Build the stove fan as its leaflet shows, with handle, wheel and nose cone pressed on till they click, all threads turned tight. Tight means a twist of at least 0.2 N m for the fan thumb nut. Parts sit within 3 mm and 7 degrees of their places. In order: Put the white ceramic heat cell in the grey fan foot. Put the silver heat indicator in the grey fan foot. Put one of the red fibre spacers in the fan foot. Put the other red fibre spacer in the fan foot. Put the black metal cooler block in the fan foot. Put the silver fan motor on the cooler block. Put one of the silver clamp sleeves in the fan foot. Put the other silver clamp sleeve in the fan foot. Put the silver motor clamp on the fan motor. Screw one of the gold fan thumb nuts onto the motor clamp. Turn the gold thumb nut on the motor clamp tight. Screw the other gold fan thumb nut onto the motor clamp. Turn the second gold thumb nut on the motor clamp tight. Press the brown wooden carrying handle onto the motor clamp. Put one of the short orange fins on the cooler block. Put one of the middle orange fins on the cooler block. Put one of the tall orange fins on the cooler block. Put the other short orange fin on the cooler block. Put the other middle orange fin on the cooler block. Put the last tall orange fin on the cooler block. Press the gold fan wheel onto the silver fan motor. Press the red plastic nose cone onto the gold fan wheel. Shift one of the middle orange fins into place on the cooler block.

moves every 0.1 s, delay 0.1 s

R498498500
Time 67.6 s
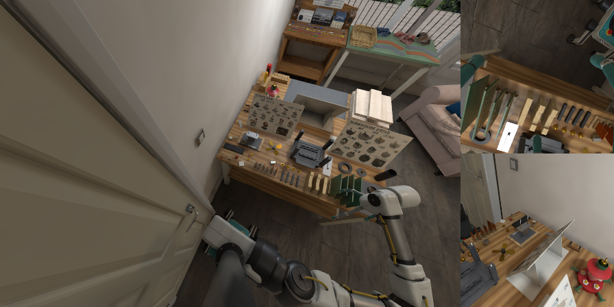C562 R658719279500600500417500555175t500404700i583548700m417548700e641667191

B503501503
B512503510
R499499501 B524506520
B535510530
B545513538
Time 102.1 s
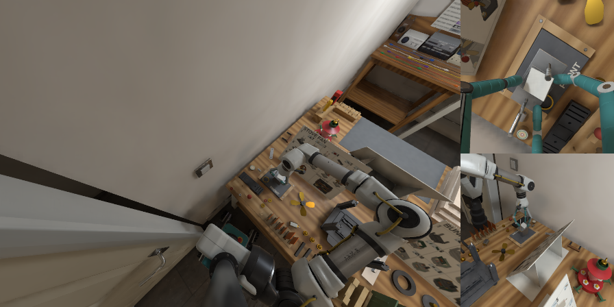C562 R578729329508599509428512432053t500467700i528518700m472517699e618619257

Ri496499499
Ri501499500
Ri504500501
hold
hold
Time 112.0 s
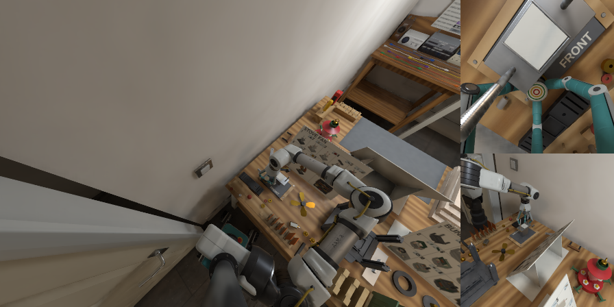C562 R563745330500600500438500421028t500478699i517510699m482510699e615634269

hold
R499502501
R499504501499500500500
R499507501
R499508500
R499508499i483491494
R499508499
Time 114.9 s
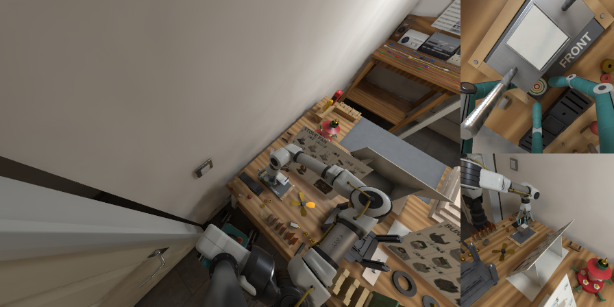C562 R563743331500600499438499421042t500472700i523513699m476514699e615633269

hold
hold
hold
R495494494t500504500i498499500m502499500
R490488488t500509500i493496500m507496500
R481485477500499500500t500502500i498499500m502499500
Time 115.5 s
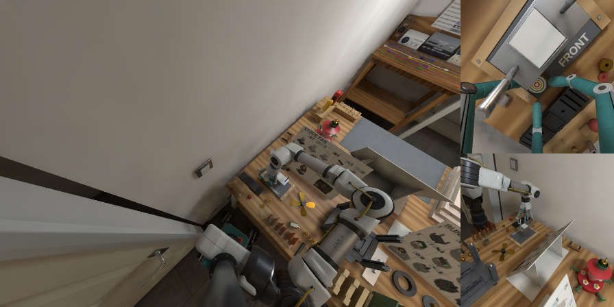C562 R563741330500600499438499421039t500475700i523513699m477513699e615632268

R473485467500497500500t500506498i492496498m508496498
R467487458500496500500t500503500i498499500m502499500
R463488451500495500500t500505500i496498500m503498500
R463491446500494500500t500503501i498499501m502499501
R465493444500494500500t500501500i499499500m501499500e497485496
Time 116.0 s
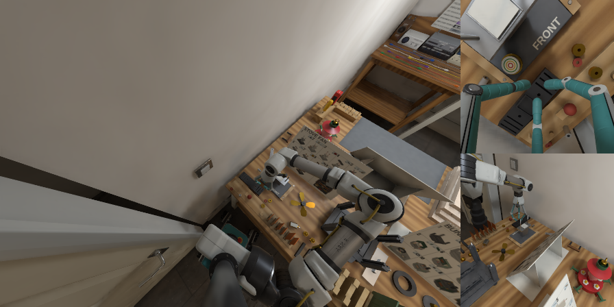C562 R551736315500600500442500419024t500482699i516509699m483510699e615625266

R471496445500494500500t500507498i492495498m508495498e497486496
R478498449500495500500t500501500i499499500m501499500
R490502457499496500500t500503499i496498499m504498499
R502505469499496500500t500497501i503502501m498502501
R518509484
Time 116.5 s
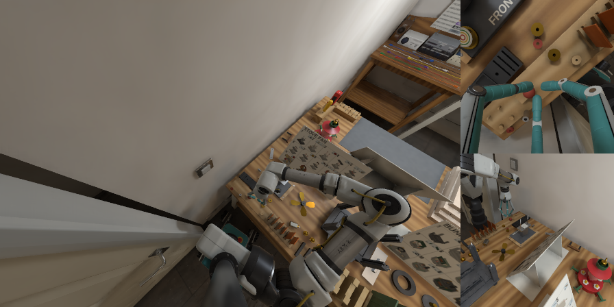C562 R543736295500600500448500414014t500486699i511507698m488507698e615622264

R530513496500497500500m498501501
R538517507500497500500
R540519513500496500500
R532520514e516515485
R522518511
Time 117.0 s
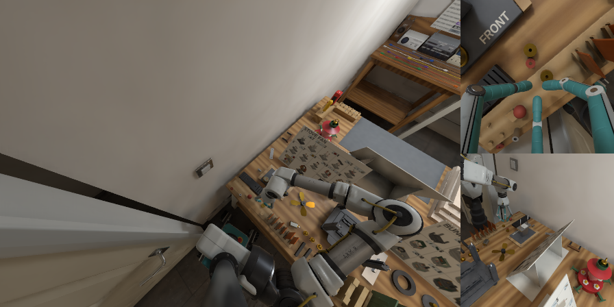C562 R555742295499600500452500412018t500484699i513508699m486508699e623628256

R511512506
hold
R500501501
hold
hold
hold
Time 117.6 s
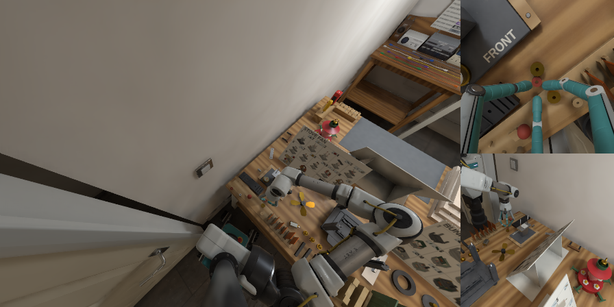C562 R560746298500600500453500412018t500484699i513508699m486508699e624629256

hold
R498507500
R498515500
R498519500
R499518500
R499515499
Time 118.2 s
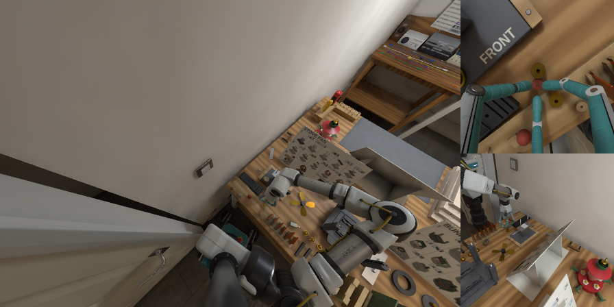C562 R559752298500600500453500412018t500484699i513508699m486508699e624633258

R499513499
hold
hold
hold
Rt500502500i499499500m501500500
R499500500t500505500i497498500m503499500
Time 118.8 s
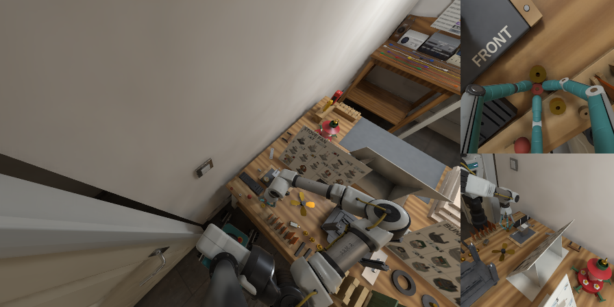C562 R560755298500600500453500412018t500484699i513508699m487507699e624635259

hold
Rt500505500i497498500m503499500
Rt500502499i497498499m503498499
Rt500505498i493496498m506496498
Rt500504498i493496497
Rt500505499m506497498
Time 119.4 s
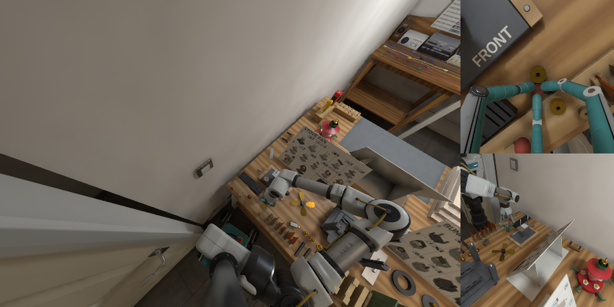C562 R560755298500600500453500412007t500491698i509505699m490505698e624635259

hold
hold
R499493499
R499484500
R501472502
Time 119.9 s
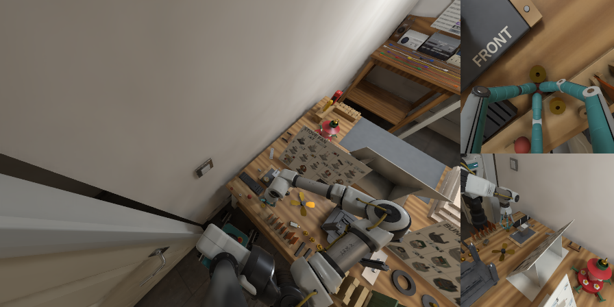C562 R560753298500600500453500412007t500492699i509505698m491505698e624634258

R504462505e505480482
R511452511e506475476
R518444517
R524441522t500503499
R528441526
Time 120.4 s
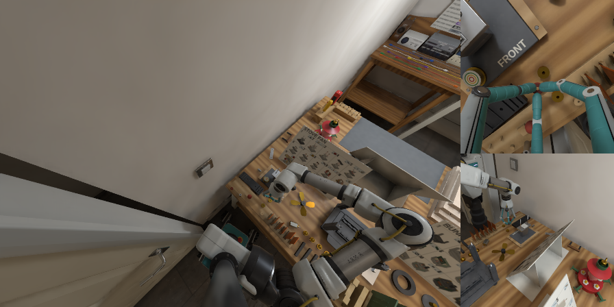C562 R567732304500600500453500412007t500492699i509505698m491505698e626624250

R530444528
R532446530
R534448531e500487487
R535451532
R532459530
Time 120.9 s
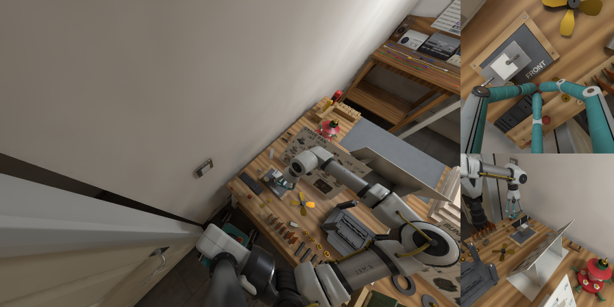C562 R579713315499600500453500412007t500492699i509505698m491505698e626619243

R527470526
R519485518
R511498511
hold
R501503502
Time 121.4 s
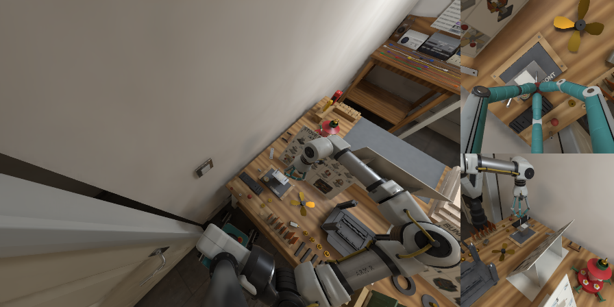C562 R588706322499600500453499412007t500491699i509505698m491505698e626619244

hold
hold
hold
R497502499501500499500
R497506499
R497508499
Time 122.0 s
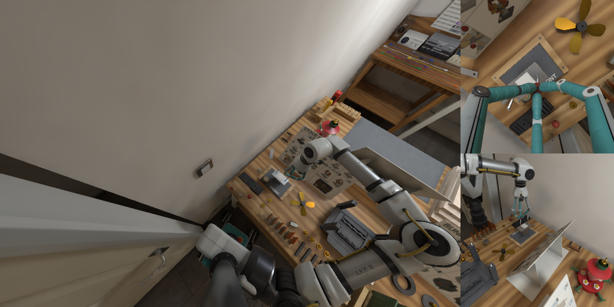C562 R588708323500600501453501412007t500491699i509505698m491505698e626619244

R498511499501500500500
R498514499
R498518499
R498521500
R499522500
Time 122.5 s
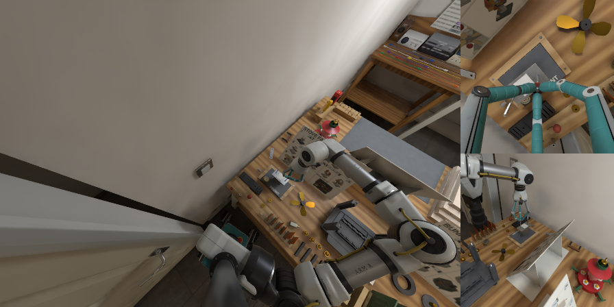C562 R587715323500600501453501412007t500491699i509505698m491505698e627622245

R499517499
R499509499
R500503500
R499500501
R498500501
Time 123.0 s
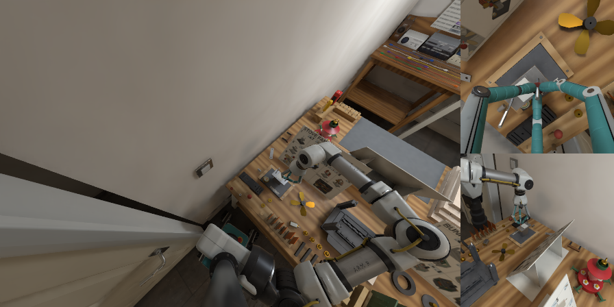C562 R588719323500600501453501412007t500491699i509505698m491505698e627624245

hold
R497499499e499498500
hold
R498500499
R499502499
